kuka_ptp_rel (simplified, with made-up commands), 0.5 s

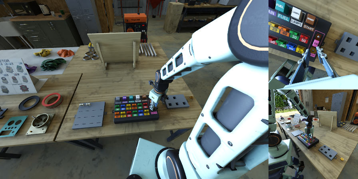R joints -21 12 1 135 -1 34 143, 336 124 92, 0 0 -100, 87 -50 0, 29. Torso joints 374. Base. Camera -7 159 656, 61 20 -77, 31 -95 0

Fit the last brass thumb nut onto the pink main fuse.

PTP_REL {A1 0.29, A2 -1.93, A3 0.00, A4 -0.58, A5 0.04, A6 2.50, A7 -1.10}
GRIP(36.0)
